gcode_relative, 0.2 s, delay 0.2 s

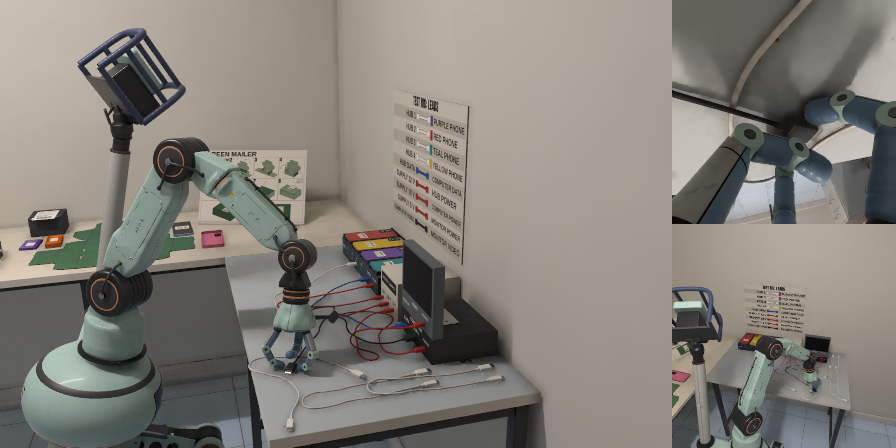R 351 -296 -3, -12 -21 -97, -47 -85 25, 38, tips 0 28 102, 23 14 132, -23 14 132. Base. Camera 170 -1496 710, 22 93 -30, 97 -24 -2

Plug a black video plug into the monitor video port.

G4 P0
